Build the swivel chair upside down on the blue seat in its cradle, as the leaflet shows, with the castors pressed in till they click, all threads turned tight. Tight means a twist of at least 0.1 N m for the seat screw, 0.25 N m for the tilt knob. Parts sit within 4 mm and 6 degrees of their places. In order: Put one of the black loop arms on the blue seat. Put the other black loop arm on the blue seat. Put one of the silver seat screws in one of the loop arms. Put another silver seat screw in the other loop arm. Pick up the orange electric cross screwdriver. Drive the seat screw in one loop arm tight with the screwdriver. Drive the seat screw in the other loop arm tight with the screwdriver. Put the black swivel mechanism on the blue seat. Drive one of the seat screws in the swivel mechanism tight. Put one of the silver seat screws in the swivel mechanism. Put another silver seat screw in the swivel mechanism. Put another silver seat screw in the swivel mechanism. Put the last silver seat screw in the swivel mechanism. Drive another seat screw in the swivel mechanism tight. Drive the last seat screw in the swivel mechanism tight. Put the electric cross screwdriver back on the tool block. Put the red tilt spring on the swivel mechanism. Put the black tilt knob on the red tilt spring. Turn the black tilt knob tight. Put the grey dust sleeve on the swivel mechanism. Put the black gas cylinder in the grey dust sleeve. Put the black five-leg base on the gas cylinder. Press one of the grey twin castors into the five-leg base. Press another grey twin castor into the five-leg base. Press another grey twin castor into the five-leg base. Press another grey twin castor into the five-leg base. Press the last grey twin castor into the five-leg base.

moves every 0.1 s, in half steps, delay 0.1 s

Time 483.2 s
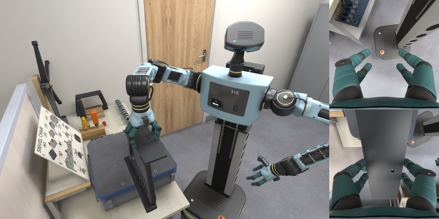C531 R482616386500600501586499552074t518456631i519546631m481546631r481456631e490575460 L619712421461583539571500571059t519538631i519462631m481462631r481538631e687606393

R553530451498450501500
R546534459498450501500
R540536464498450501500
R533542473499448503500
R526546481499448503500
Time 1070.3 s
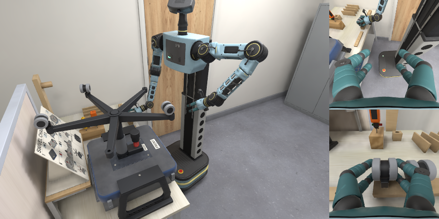C531 R415726593415532459457500590041t518473630i519529631m481529631r481472631e479639644 L546659521454560565582500557059t519538631i519463631m481463631r481537631e612561486

R500468500
R501458502500506500500e511486542
R501446502499514503500e520486541
R506428503499526503500
R512412509499536503500
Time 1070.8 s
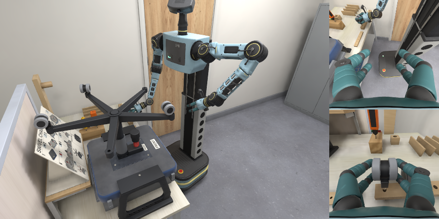C531 R415716594412532465463500593041t518473630i519529631m481529631r481472631e483636652 L546659521454560565582500557059t519538631i519463631m481463631r481537631e612561486

R519398517499544503500
R522392527498548505500
R526388536498552505500
R533388544501554506500e577484508
R539388550500554504500
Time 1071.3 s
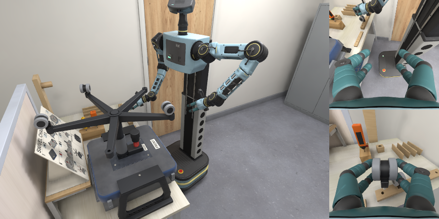C531 R420694599405531495495500600041t518473630i519529631m481529631r481472631e499633657 L546659521454560566582500557059t519538631i519463631m481463631r481537631e612561486

R541390555501554506500
R545392557500552504500
R546396559501552506500
R545406557501546506500
R540422551503540505500
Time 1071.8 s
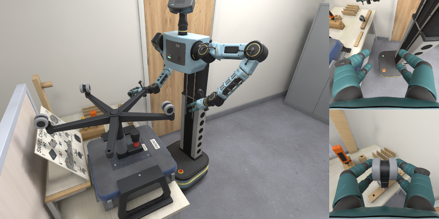C531 R430671612409528531532500595041t518473630i519529631m481529631r481472631e514628657 L546659521454560566582500557059t519538631i519463631m481463631r481537631e612561486

R529442541502530504500
R521460530502522504500
R512476518
hold
hold
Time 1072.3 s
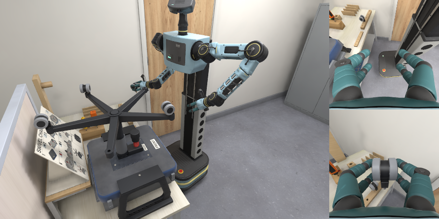C531 R434664617413527541543500590041t518473630i519529631m481529631r481472631e520626656 L546659521454560565582500557059t519538631i519463631m481463631r481537631e612561486

R498500501500502500500
hold
hold
hold
hold
Rt500526490m500457478 B502504504
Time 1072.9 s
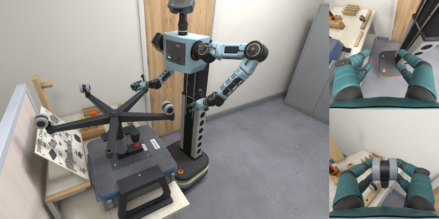C531 R434664617413527542544500590041t518473630i519529631m481529631r481472631e520626656 L546659521454560565582500557059t519538631i519463631m481463631r481537631e612561486

B506510512
B511517521
B516524530
B519531538
B523538546
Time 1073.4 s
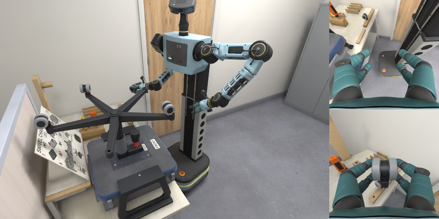C531 R433664600411527536537500593041t518473630i519529631m481529631r481472631e515626642 L552659512450560562578501563059t519538631i519463631m481463631r481537631e622561480

B526543553
B528548559
B530553563
B533557568
B534560571
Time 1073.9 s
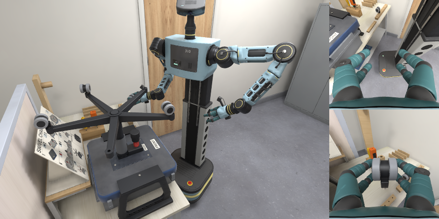C531 R438664549405527516517500599041t518473630i519529631m481529631r481472631e510626605 L574659488438560550563500578059t519538631i519463631m481463631r481537631e650561472

B535561574
B536562575
B536562575
B535562574
B534560572
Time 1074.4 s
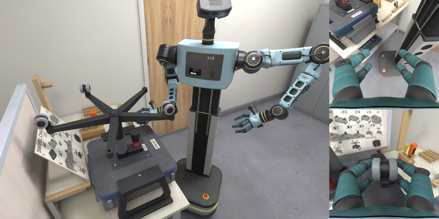C531 R462664485404527490489500599041t518473630i519529631m481529631r481472631e516626560 L608659464426560531539500592059t519538631i519463631m481463631r481537631e686561470

B532557569
B531554564
B529550559
B526544553
B523538547
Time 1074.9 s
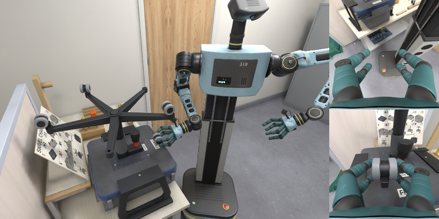C531 R497664437410527467465499594041t518473630i519529631m481529631r481472631e530626524 L644659452421560512516500599059t519538631i519463631m481463631r481537631e717561476

B519532539
B516525531
B512518523
B507511514
hold
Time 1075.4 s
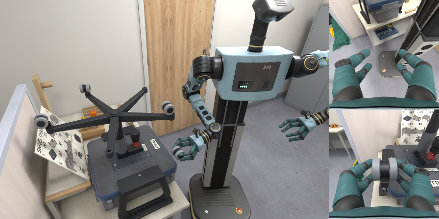C531 R518664417414527456454499589041t518473630i519529631m481529631r481472631e538626509 L662659449420560503504500600059t519538631i519463631m481463631r481537631e730561481

hold
R495496503
R493480492500508500500
R493460479500516500500
R483432461500526500500
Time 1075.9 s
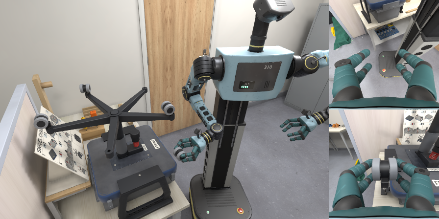C531 R517663416414527457456500590041t518473630i519529631m481529631r481472631e540627508 L662659450420560502503500600059t519538631i519463631m481463631r481537631e730561481

R471412452500534500500
R455398447498540501500
R442394445498544501500
R428396444498542501500e537556368
R419398444500542500500e521548354
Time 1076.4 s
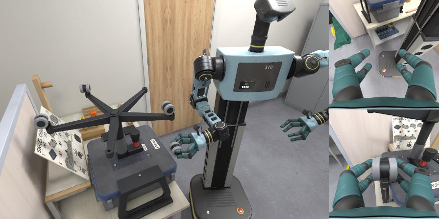C531 R509644407405526481480500598041t518473630i519529631m481529631r481472631e551638489 L663659449420560502503500600059t519538631i519463631m481463631r481537631e730561481

R409404447500538500500e503536348
R402408451500538500500t500526491r500540479e491522346
R396414452500536500500e475508347
R393418454498534501500e463496349
R388422454498534501500e452482353
